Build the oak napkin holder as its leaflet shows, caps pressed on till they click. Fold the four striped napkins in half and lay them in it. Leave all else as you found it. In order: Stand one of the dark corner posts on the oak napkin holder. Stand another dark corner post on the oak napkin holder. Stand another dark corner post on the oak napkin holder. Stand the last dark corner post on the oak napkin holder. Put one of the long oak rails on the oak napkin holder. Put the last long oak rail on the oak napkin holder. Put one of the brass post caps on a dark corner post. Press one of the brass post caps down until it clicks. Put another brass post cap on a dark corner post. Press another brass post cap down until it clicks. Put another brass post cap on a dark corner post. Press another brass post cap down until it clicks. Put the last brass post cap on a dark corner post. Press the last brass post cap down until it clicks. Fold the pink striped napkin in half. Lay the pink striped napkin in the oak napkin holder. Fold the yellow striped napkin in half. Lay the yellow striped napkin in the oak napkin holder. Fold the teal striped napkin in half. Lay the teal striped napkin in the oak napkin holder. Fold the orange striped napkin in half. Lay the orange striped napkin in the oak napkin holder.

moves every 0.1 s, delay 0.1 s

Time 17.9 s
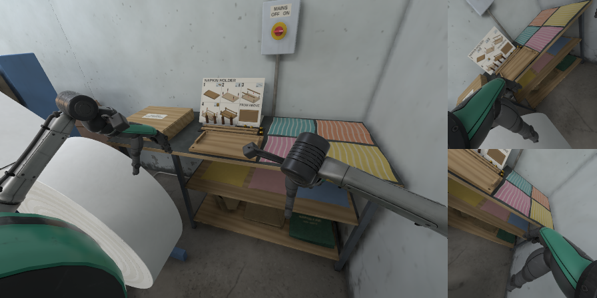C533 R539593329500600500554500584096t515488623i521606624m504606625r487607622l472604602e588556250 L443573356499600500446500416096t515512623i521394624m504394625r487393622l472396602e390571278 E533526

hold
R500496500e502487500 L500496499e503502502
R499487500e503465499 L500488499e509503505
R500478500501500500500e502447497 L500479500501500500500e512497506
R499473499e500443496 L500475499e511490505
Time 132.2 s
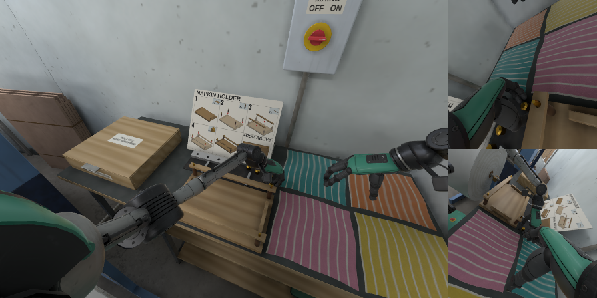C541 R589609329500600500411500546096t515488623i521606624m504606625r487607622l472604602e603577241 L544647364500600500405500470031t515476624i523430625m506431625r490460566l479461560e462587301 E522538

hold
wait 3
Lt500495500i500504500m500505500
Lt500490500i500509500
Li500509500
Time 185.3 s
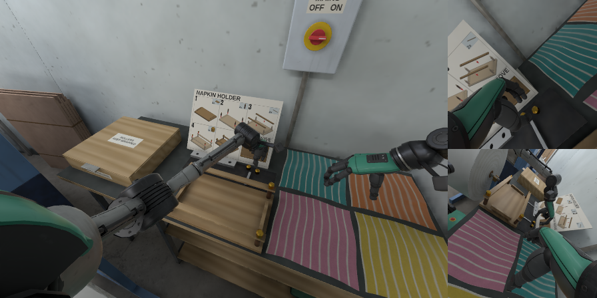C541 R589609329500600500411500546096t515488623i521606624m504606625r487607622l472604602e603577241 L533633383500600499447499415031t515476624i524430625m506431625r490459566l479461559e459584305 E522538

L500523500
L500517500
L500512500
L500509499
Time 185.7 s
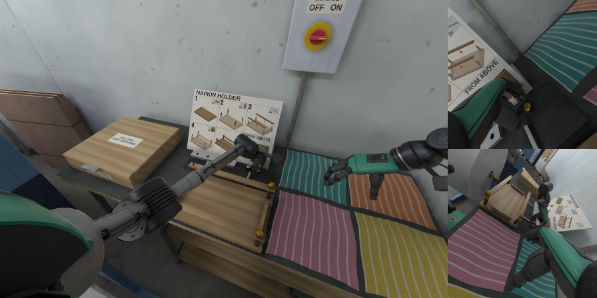C541 R589609329500600500411500546096t515488623i521606624m504606625r487607622l472604602e603577240 L533643383500600499447499415031t515476624i524430625m506431625r490459566l479461559e461585303 E522538

L500507500
L500505500
L500503500
hold
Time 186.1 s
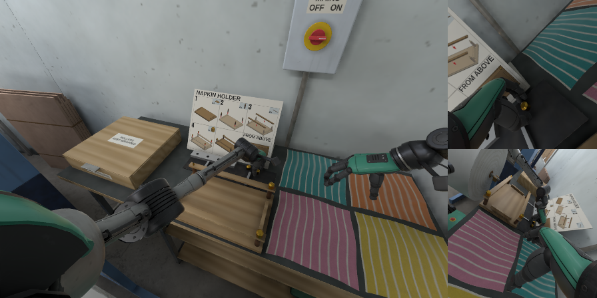C541 R589609329500600500411500546096t515488623i521606624m504606625r487607622l472604602e603577241 L533646383500600500447500415031t515476624i524430625m506431625r490459566l479461559e462585303 E522538

hold
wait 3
Lt500495500i500504500m500505500
Lt500490500i500509500
Lm500505500
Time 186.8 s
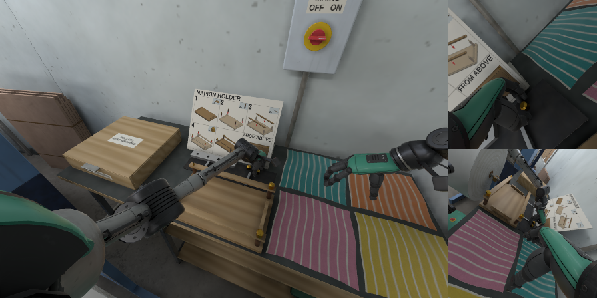C541 R589609329500600500411500546096t515488623i521606624m504606625r487607622l472604602e603577240 L534647383500600500447500415029t515476624i524431625m506431625r490459566l479461559e462585303 E522538

Lt500497500i500504500m500505500
Lm500502500
Lt501498499i500501499m500501499r500500499
Lt501495498i499502499m500501498r500500497l500500497
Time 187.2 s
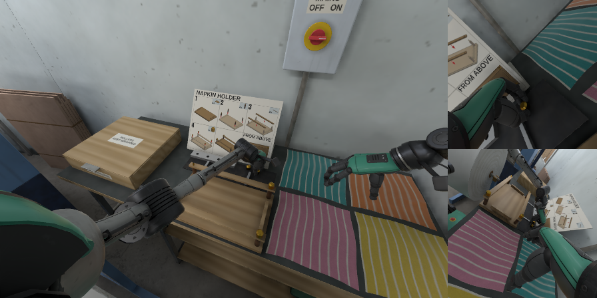C541 R589609329500600500411500546096t515488623i521606624m504606625r487607622l472604602e603577241 L533647383500600500447500415016t515469624i524438625m506437625r490459566l479461559e462585303 E522538

Lt501495499
Lt500496499i499503499m500502499r500500497
Lm500503500r500500497l500500498
Lt500494499i500504500l501499498
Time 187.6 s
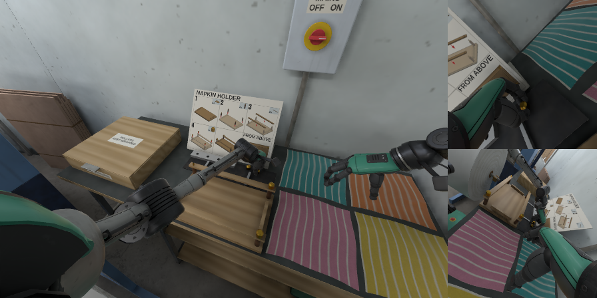C541 R589609329500600500411500546096t515488623i521606624m504606625r487607622l472604602e603577240 L533647383500600500447500415014t515467623i523438625m506437624r490460563l479460556e462585303 E522538

Lt501492498i500505499m500504499r500500497l501499498
Lr500500497l500499498
L500499500t501491497i499506498m500505498l500500498
L500497500t501490497r500499497l500500498
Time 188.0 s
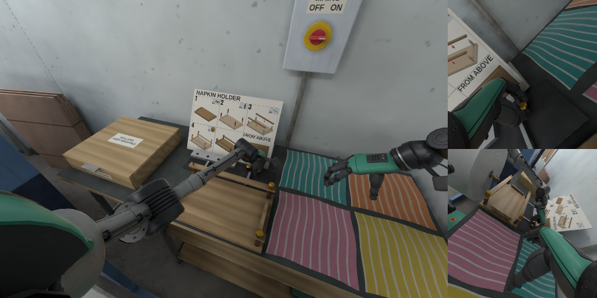C541 R589609329500600500411500546096t515488623i521606624m504606625r487607622l472604602e603577240 L533647383500600500447500415013t515467624i524439625m506438625r490460560l479459554e462585303 E522538

L500496500l500499498
L499494500e496498503
L499491500m499505498r499499499
L499484500t501489497
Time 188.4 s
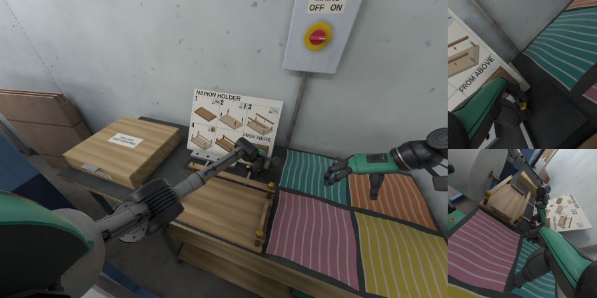C541 R589609329500600500411500546096t515488623i521606624m504606625r487607622l472604602e603577240 L533645383500600500447500415013t515467623i524440625m507438625r490459557l478459552e462585303 E522538

L500477498r499499499
L499469498m500506498r500499499
L499464498t501489497i499506499
L499462498t501488496i499507498
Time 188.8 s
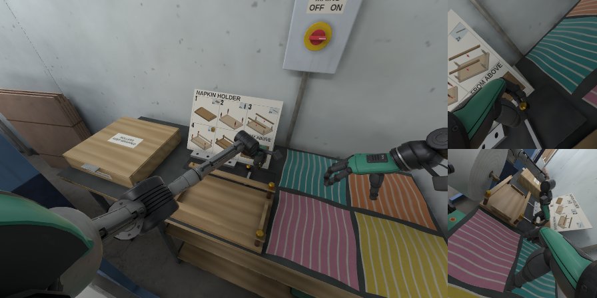C541 R589609329500600500411500546096t515488623i521606624m504606625r487607622l472604602e603577240 L533637383500600500447500415012t515466624i524440625m506439625r490458556l478458551e459585304 E522538

L497464496t501487496
L493467494t501486496i499507498m500507498
L485475490
L474487486500499500500
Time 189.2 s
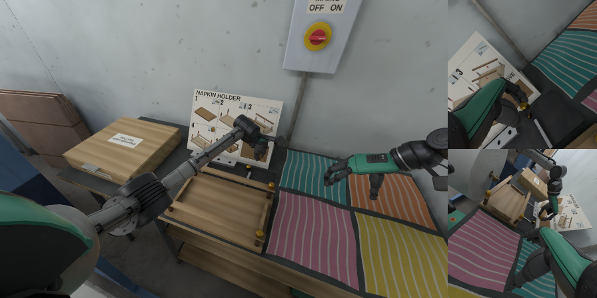C541 R589609329500600500411500546096t515488623i521606624m504606625r487607622l472604602e603577240 L532623382500600500447500415012t515466624i524440625m506439625r490457556l478458551e455583306 E522538

L467496482499498500500
L465500481499498500500t501490497i499506498m499506497
L465500481499498500500t501492497i499505498m499505497e463506488
L466501481499498500500t501493498i499504499m500504498
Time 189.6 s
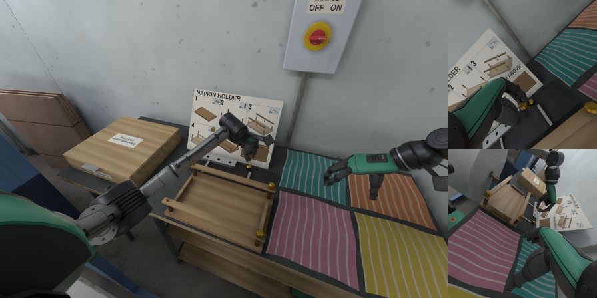C541 R589609329500600500411500546096t515488623i521606624m504606625r487607622l472604602e603577241 L520618375500600500449500414012t515466624i524440625m506439625r490457556l478458551e442587302 E522538

L466501481499498500500
L465501481499498501500t501489496i499505498m500505498
L465500481500498501500t501487496i499507498m500506498
L465500481500498500500
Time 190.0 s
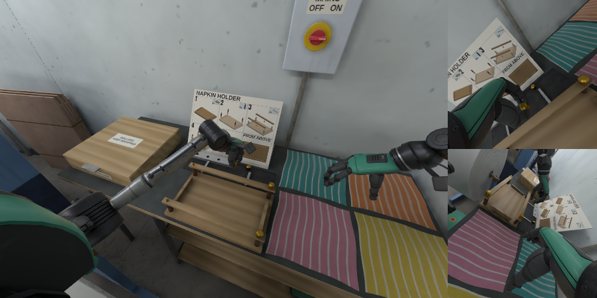C541 R589609329500600500411500546096t515488623i521606624m504606625r487607622l472604602e603577241 L506618367500600500452500413013t515467624i524440625m506439625r490457556l478458551e427589296 E522538

L465501481499498500500t502486496i499507498m500507497
L465501481499498500500m499508497
L466501482499498500500
L466501482499498500500t502488497m499507498
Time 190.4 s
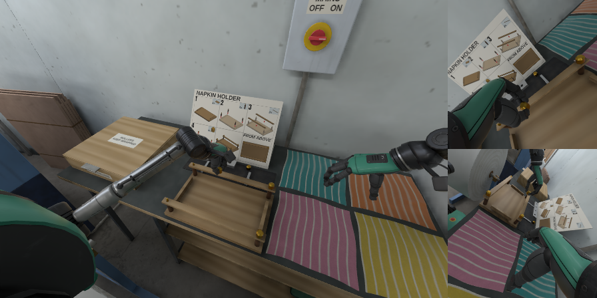C541 R589609329500600500411500546096t515488623i521606624m504606625r487607622l472604602e603577241 L492618359500600500454500411012t515466624i524440625m506439625r490457556l478458551e413587288 E522538

L465500482499497500500t501489497i499506498m500506498
L465500481t501490497i499505498m500505498
L465500481500498501500t501492498i499504499m500504498
L465500481500498501500t501494498i499503499m500503498
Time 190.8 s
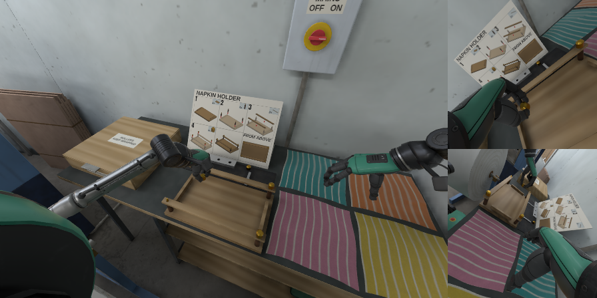C541 R589609329500600500411500546096t515488623i521606624m504606625r487607622l472604602e603577241 L477618352501600500457500410012t515467624i524441625m506439625r490457556l478458551e398581279 E522538

L466500481499497500500t501495498r500500501
L467500481499498500500t501495499i499503499m500503499l500500501
L467500481499498500500t501493498
L466500482500498501500t501488497i499505498m500505498
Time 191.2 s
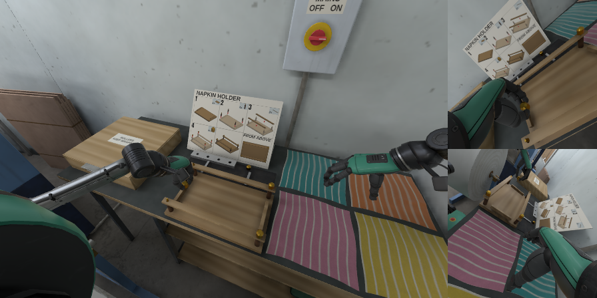C541 R589609329500600500411500546096t515488623i521606624m504606625r487607622l472604602e603577241 L463618344501600500460500408013t515468624i524440625m506439625r490458557l478458551e387570268 E522538

L469502484500498501500t501486496i499506498m500506498
L476504488t501488496r500500499l501500499
L486506493t501489497r500499499
L494506498t501490497l500500499
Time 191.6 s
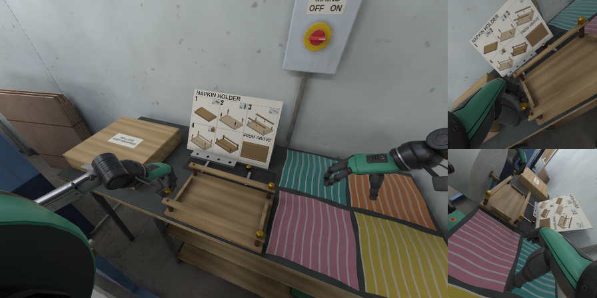C541 R589609329500600500411500546096t515488623i521606624m504606625r487607622l472604602e603577241 L451619338500600500462500408012t515466624i524440625m506439625r490458557l478458552e384570253 E522538

L499505500t501491498
L500504500i499505499m500505498
L500502500500499500500t501492498i499504499
Lt501493498m500503498
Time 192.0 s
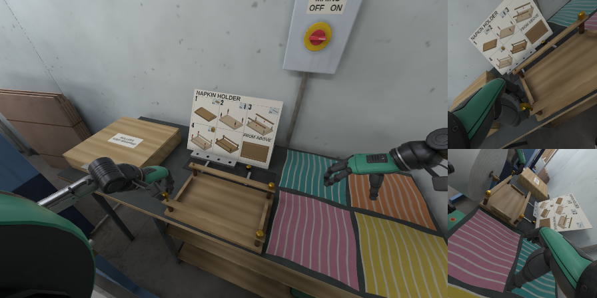C541 R589609329500600500411500546096t515488623i521606624m504606625r487607622l472604602e603577240 L450621337500600500462500408012t515467624i524441625m506439625r490457556l478458551e384570251 E522538

Lt501495499i500503499m500503499
Lt500496499i500502499m500502499r500501502l501501501
Lt500497499r500501503l501501502
Li499501499m500501499r500502503l501501503
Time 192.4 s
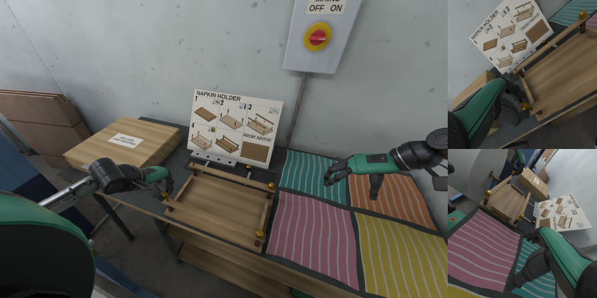C541 R589609329500600500411500546096t515488623i521606624m504606625r487607622l472604602e603577241 L450622337500600500462500407013t515468625i524440625m506439625r490457556l478458551e384570251 E522538

Li499501500r500501503l501501503
Lt501493498i499502499m500503499
Lt501489497i499505499m500505498r500500499l500499500
Lt501486496i499507498m500507498r500499498l500499498
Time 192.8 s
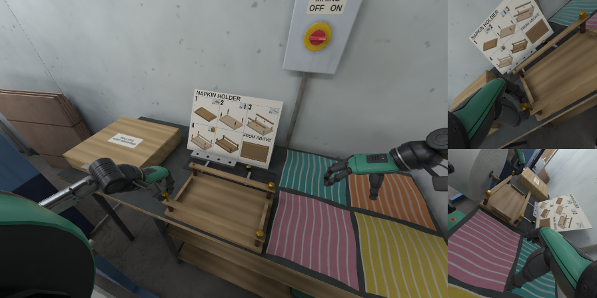C541 R589609329500600500411500546096t515488623i521606624m504606625r487607622l472604602e603577241 L450621337500600500462500407014t515468624i523440625m506438625r490459560l479460555e384570251 E522538

L500501500500500501500i499507498r500499497
L500502499500500502500l500499498
L501503499500500503500t501489496i499506498r499499498l500499498
L501504499500500503500t501491498i499505499m499505498
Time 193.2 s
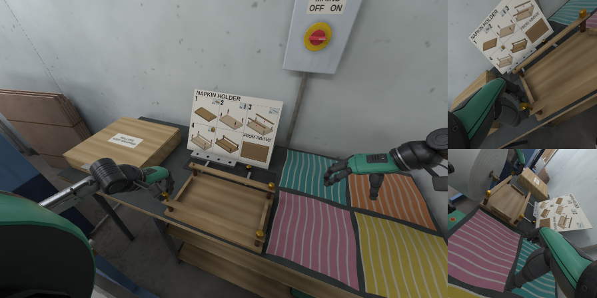C541 R589609329500600500411500546096t515488623i521606624m504606625r487607622l472604602e603577241 L450622337499600500462499407012t515466624i524440625m507439625r490458558l478459553e384570251 E522538

L501504500t501493498i499504499m499504498
L500503500500500501500t501494498
L500502500t501495499i500503499m500503499
L500502500t500496499i500502499m500502499r500501501l501501501
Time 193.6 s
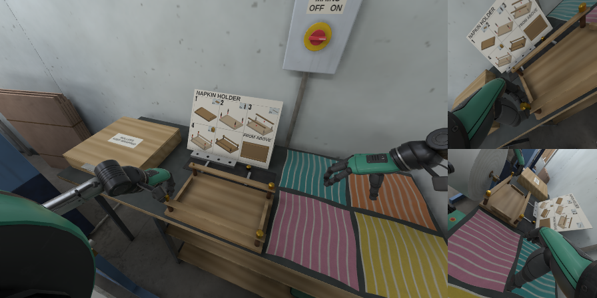C541 R589609329500600500411500546096t515488623i521606624m504606625r487607622l472604602e603577241 L450624337496600500462498407012t515467624i524440626m506439625r489457557l478458551e384570253 E522538

L500503500t500494498i500503499m500503499
L500503500
L500503500
L500503500t501491498i499504499m500504499
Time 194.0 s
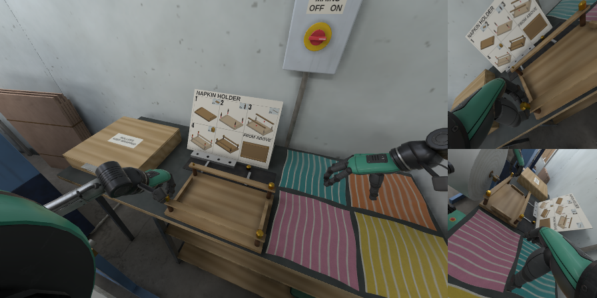C541 R589609329500600500411500546096t515488623i521606624m504606625r487607622l472604602e603577241 L450625337496600500462498407013t515467624i524440625m506439625r490458558l479459552e384571253 E522538

L500504500t501492498r500499499
L500503500t501491498m500504498l500499499
L500503500t501493498
Lt501494499i499503499
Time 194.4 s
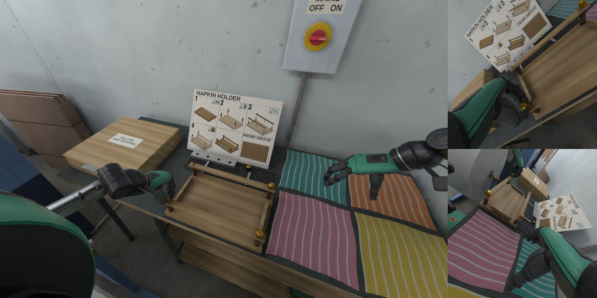C541 R589609329500600500411500546096t515488623i521606624m504606625r487607622l472604602e603577241 L450626337496600500462498407012t515467624i524440625m506439626r490457557l479459552e384571253 E522538

Lt500495499m500503499
L500500499r500500501l500501501
hold
Li500502499m500502499r500501501
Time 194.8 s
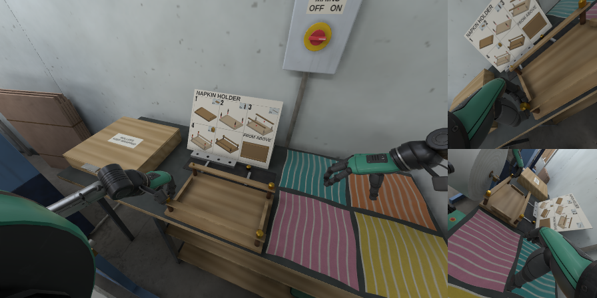C541 R589609329500600500411500546096t515488623i521606624m504606625r487607622l472604602e603577241 L450627337496600500462498407013t515468624i524441625m506439625r490457557l478458551e384571253 E522538

Lt501495498r500501501l501500501
Lt501495499r500501501l501500502
Lr500500501
Lt501492498i499504499m500504499
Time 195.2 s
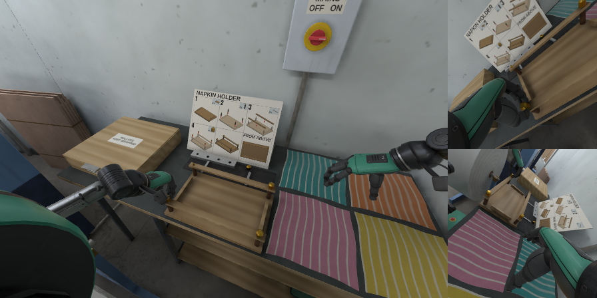C541 R589609329500600500411500546096t515488623i521606624m504606625r487607622l472604602e603577241 L450627337496600500462498407013t515468624i524440625m506439625r490458558l478459553e384571253 E522538

Lt500496499i499502500m500502500l500500499
Lt500500499i500499500m500499500r500500499l500500499
Lt500501500
Lt500502500i500498500m500498500
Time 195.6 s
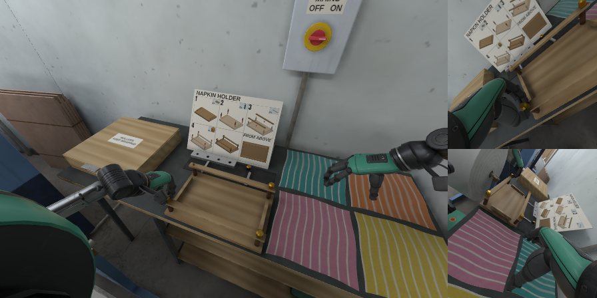C541 R589609329500600500411500546096t515488623i521606624m504606625r487607622l472604602e603577241 L450627337496600500462498407014t515468624i524440625m506439625r490458559l478459553e384571253 E522538

Lt500502500i500498500m500498500
L500500500
Li500498500r500500502l500500501
Li500498500m500499500r500500503
Lt500501500r500500504l500500502
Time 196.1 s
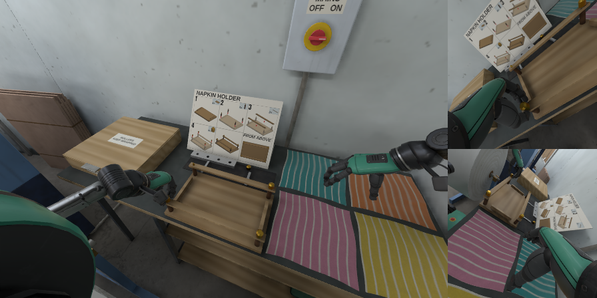C541 R589609329500600500411500546096t515488623i521606624m504606625r487607622l472604602e603577241 L450627337496600500462498407019t515470624i524437625m506436625r490458559l478459553e384571253 E522538

Lr500500503l501502503
Li500499500l501502503
Lr500500502l501501504
Lr500500502l500500502
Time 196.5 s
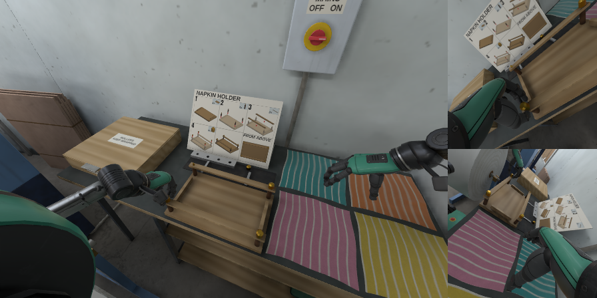C541 R589609329500600500411500546096t515488623i521606624m504606625r487607622l472604602e603577241 L450627337496600500462498407020t515471624i524436625m506435625r490459563l479461556e384571253 E522538

L500499500l500500502
L500497500r500501501
L500495500r500501501
L500492500
L500491500r500501501
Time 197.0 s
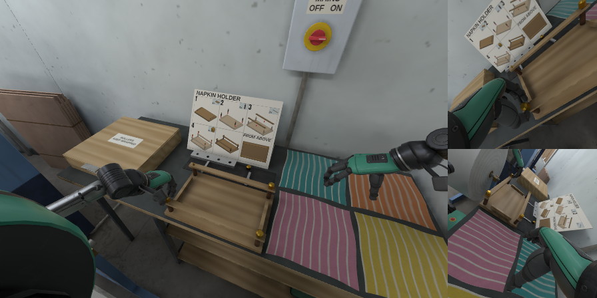C541 R589609329500600500411500546096t515488623i521606624m504606625r487607622l472604602e603577241 L450626337496600500462498407021t515471624i524435625m506435625r490459565l478461559e384571253 E522538

L500491500
L500492500r500500501
L500493500
L500496500
